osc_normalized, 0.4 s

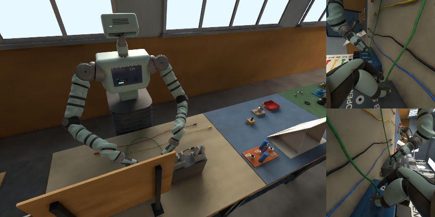R 548 -95 53, 67 2 -74, -1 100 3, 12, tips 13 22 104, 13 57 105, 6 36 62. L 547 107 49, 63 -2 -78, -1 100 -3, 12, tips 13 -22 105, 13 -57 106, 6 -36 62. Base. Camera 957 -119 863, -71 30 -64, 37 93 3

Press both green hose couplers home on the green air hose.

[0.013, -0.001, 0.001, -0.002, 0.238, 0.012, 0.96, -0.004, 0.031, 0.000, 0.000, -0.043, 0.001, 0.000, 0.000, 0.000, 0.010, 0.001, -0.001, 0.012, 0.158, -0.013, 1.00, 0.002, -0.042, 0.000, 0.007, 0.047, 0.001, 0.000, 0.000, 0.000, 0.000, 0.000, 0.000]
